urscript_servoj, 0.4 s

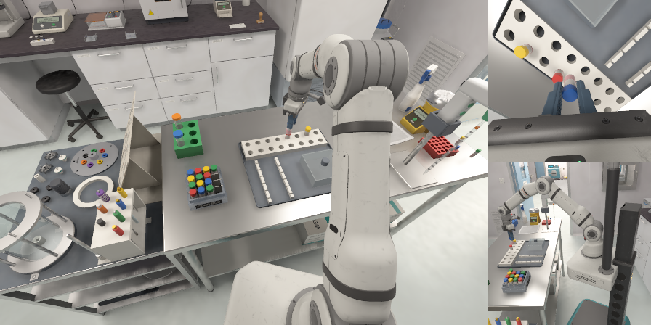R joints -13 41 80 0 58 -59, 675 136 133, 1 0 -100, -95 32 -1, 21. Torso joints 554. Base. Head 13 51. Camera -2 167 700, 61 14 -78, 23 -97 0
servoj([-0.2189, 0.7238, 1.4017, -0.0048, 1.0058, -1.0238])
rq_move(206)
set_torso([0.554])
set_base([0.000, 0.000, 0.0000])
set_head([0.2269, 0.8900])

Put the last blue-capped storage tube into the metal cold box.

servoj([-0.3749, 0.5927, 1.6280, -0.0067, 0.9194, -0.8793])
rq_move(217)
